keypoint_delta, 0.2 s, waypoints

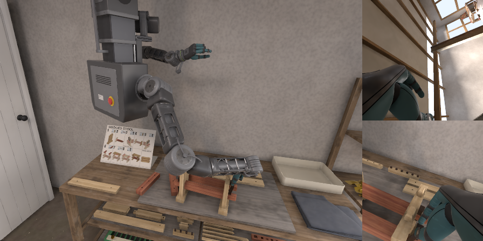R 308 639 825, -26 96 8, 33 1 94, 2, tips 15 33 124, 16 57 126, 6 44 74, -10 40 66. L 149 -9 1074, 100 0 3, -3 47 88, 22, tips 16 -21 124, 15 -72 125, 7 -43 74, -10 -40 66. Base. Camera 842, 1 34 94, 100 -4 0

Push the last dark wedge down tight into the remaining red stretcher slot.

R500500500502500504499500496t500498500i501495500m500500500r500500499 L500500500
